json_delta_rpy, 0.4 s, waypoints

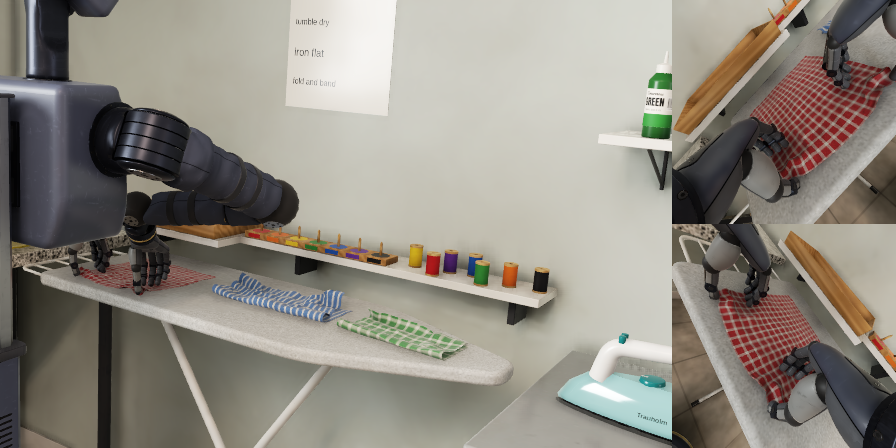R 395 92 896, 2 1 -100, 89 45 2, 48, tips 15 16 124, 21 78 125, 4 79 125, -12 79 122, -28 81 109. L 411 273 896, 2 -1 -100, -95 31 -2, 48, tips 15 -15 124, 21 -78 125, 4 -79 125, -13 -79 122, -28 -81 109. Base. Camera -926 -1122 1403, 86 47 -19, 49 -87 7

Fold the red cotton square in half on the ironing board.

{"right": {"position": {"x": 0.4, "y": 0.4, "z": -4.4}, "thumb": {"thumb_x": 0.6, "thumb_y": -0.1, "thumb_z": 0.0}, "index": {"index_x": 0.0, "index_y": 0.2, "index_z": 0.0}, "middle": {"middle_x": 0.0, "middle_y": 0.1, "middle_z": 0.0}, "ring": {"ring_x": 0.0, "ring_y": 0.2, "ring_z": 0.0}, "little": {"little_x": 0.1, "little_y": 0.2, "little_z": 0.0}}, "left": {"position": {"x": 0.2, "y": -0.2, "z": -4.4}, "thumb": {"thumb_x": 0.2, "thumb_y": -0.6, "thumb_z": 0.0}, "middle": {"middle_x": 0.0, "middle_y": 0.8, "middle_z": 0.0}, "ring": {"ring_x": 0.0, "ring_y": 0.4, "ring_z": 0.0}, "little": {"little_x": 0.0, "little_y": 0.4, "little_z": 0.0}}}
